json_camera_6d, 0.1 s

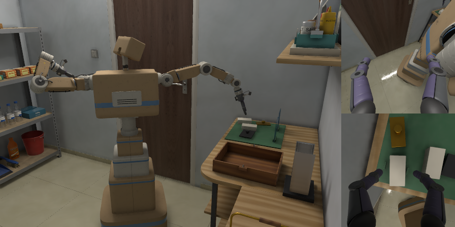R 574 -17 2080, 37 90 22, -23 32 -92, 70, tips 0 -44 146, 0 43 147. L -690 -253 1968, 66 41 63, 61 18 -77, 126, tips 0 75 146, 0 -74 147. Base. Camera 1554, -1 -95 -33
{"right": {"position": [0.574, -0.017, 2.080], "rotation": [0.899, -0.292, -0.326, -0.231, 0.316, -0.920], "gripper": 0.070, "thumb": [0.000, -0.044, 0.146], "index": [0.000, 0.043, 0.147]}, "left": {"position": [-0.690, -0.253, 1.968], "rotation": [0.428, -0.895, 0.129, 0.615, 0.183, -0.767], "gripper": 0.126, "thumb": [0.000, 0.075, 0.146], "index": [0.000, -0.074, 0.147]}, "base": [0.000, 0.000, 0.000]}

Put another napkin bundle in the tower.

{"right": {"position": [0.574, -0.013, 2.081], "rotation": [0.899, -0.291, -0.327, -0.232, 0.316, -0.920], "gripper": 0.070, "thumb": [0.000, -0.044, 0.146], "index": [0.000, 0.043, 0.146]}, "left": {"position": [-0.690, -0.253, 1.968], "rotation": [0.428, -0.895, 0.129, 0.615, 0.184, -0.767], "gripper": 0.126, "thumb": [0.000, 0.075, 0.146], "index": [0.000, -0.074, 0.147]}, "base": [0.000, 0.000, 0.001]}
